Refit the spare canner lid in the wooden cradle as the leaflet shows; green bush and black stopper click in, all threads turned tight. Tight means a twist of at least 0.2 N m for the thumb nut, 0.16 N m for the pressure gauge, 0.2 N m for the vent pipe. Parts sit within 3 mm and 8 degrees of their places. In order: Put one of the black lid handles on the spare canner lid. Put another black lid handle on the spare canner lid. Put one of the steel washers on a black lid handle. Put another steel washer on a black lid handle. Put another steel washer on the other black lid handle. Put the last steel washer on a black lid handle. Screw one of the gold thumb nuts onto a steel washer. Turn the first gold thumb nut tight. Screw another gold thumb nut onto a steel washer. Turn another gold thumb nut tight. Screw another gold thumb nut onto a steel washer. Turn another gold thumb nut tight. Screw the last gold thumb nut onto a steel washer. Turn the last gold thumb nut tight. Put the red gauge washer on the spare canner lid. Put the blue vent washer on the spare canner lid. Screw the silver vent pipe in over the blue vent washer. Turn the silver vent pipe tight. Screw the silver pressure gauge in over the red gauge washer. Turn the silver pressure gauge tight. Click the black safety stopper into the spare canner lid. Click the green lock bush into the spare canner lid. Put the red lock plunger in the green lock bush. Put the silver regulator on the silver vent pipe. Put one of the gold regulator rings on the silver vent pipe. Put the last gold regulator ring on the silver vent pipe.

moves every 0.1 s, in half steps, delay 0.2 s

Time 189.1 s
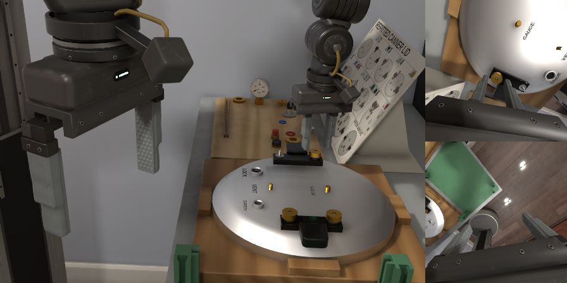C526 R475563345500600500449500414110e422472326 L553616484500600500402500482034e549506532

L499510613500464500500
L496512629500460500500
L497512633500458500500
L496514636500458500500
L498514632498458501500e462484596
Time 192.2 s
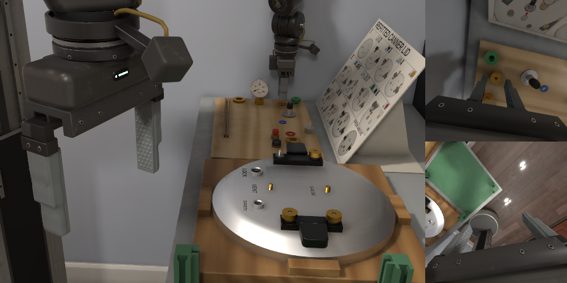C526 R475563345500600500449500414110e422472326 L553638603500600500495500400037e521514589

hold
hold
hold
L500500500500500500478
hold
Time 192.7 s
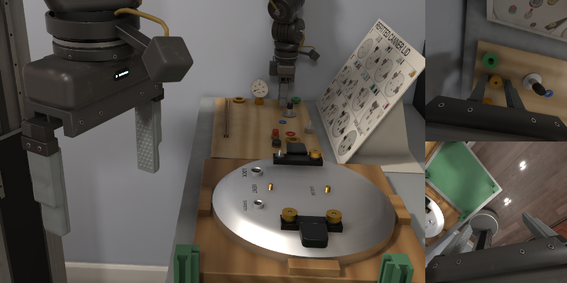C526 R475563345500600500449500414110e422472326 L553640603500600500495500400037e521516588

hold
hold
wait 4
L500488500500498500500
L500474500500492500500
L500454496500482500500e500448523
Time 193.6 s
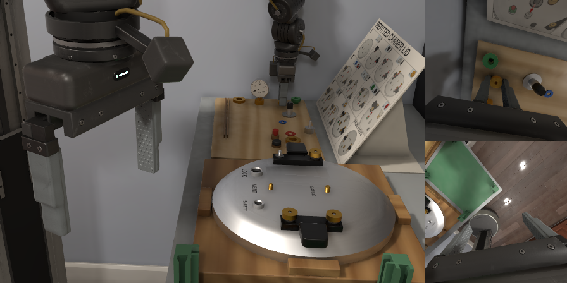C526 R475563345500600500449500414110e422472326 L553640603500600500495500400025e521516588

L498442485500470500500
L493442458500458500500
L489452427500448500500
L485462394498440501500
L483468379498432501500
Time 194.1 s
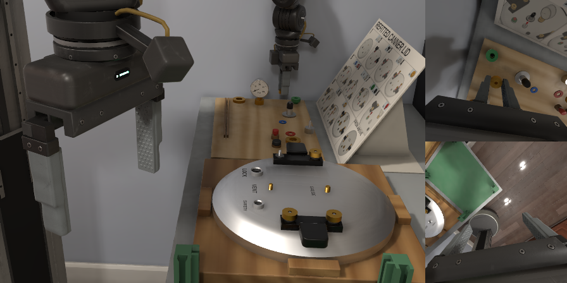C526 R475563345500600500449500414110e422472326 L552628598500600500519500402025e520503595

L484472369498428501500
L481472364500426500500
L481472364500426500500
L481472364500426500500e534512463
L480474367499426503500
